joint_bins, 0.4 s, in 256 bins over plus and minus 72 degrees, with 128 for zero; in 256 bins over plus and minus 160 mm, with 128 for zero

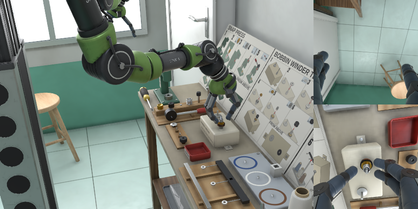R joints -30 10 75 -23 -52 -142, 531 -1 99, -2 0 -100, -100 0 2, 29, tips 0 -23 145, 12 22 147, -12 22 147. L joints 62 32 63 -38 -112 -71, 284 730 223, 0 0 -100, -100 0 0, 126, tips 0 75 145, 12 -74 147, -12 -74 147. Torso joints 771. Base. Camera 123 -1092 689, 16 89 -42, 98 -20 -6

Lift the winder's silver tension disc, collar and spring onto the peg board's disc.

128 129 124 127 131 130 59 128 128 128 128 128 128 128 128 128 128 128 128 128 128 128 255 128 128 128 128 128 128 128 128 128 128 128 128 128
